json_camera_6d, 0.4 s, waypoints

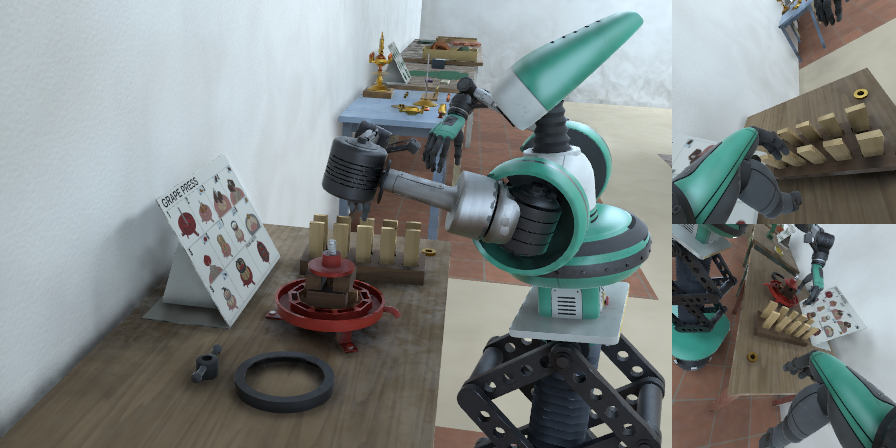R 312 -166 2071, -4 94 33, -63 23 -74, 95, tips 15 -9 124, 21 100 126, 4 102 125, -13 103 121, -28 102 104. L 56 -32 1717, -4 95 31, 27 31 -91, 52, tips 15 -13 125, 24 -81 126, 7 -81 126, -10 -40 66, -21 -40 59. Base. Camera 697, 4 -95 -32
{"right": {"position": [0.312, -0.166, 2.071], "rotation": [0.771, 0.238, -0.590, -0.635, 0.227, -0.739], "gripper": 0.095, "thumb": [0.015, -0.009, 0.124], "index": [0.021, 0.100, 0.126], "middle": [0.004, 0.102, 0.125], "ring": [-0.013, 0.103, 0.121], "little": [-0.028, 0.102, 0.104]}, "left": {"position": [0.056, -0.032, 1.717], "rotation": [0.963, -0.046, 0.267, 0.267, 0.311, -0.912], "gripper": 0.052, "thumb": [0.015, -0.013, 0.125], "index": [0.024, -0.081, 0.126], "middle": [0.007, -0.081, 0.126], "ring": [-0.010, -0.040, 0.066], "little": [-0.021, -0.040, 0.059]}, "base": [0.000, 0.000, 0.000]}

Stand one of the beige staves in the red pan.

{"right": {"position": [0.311, -0.166, 2.071], "rotation": [0.771, 0.238, -0.590, -0.635, 0.226, -0.739], "gripper": 0.095, "thumb": [0.015, -0.009, 0.124], "index": [0.021, 0.102, 0.125], "middle": [0.004, 0.102, 0.125], "ring": [-0.013, 0.103, 0.121], "little": [-0.028, 0.102, 0.104]}, "left": {"position": [0.070, -0.026, 1.776], "rotation": [0.991, 0.076, -0.109, -0.127, 0.312, -0.941], "gripper": 0.052, "thumb": [0.015, -0.013, 0.125], "index": [0.024, -0.082, 0.126], "middle": [0.007, -0.081, 0.126], "ring": [-0.010, -0.040, 0.066], "little": [-0.021, -0.040, 0.059]}, "base": [0.000, 0.000, 0.000]}
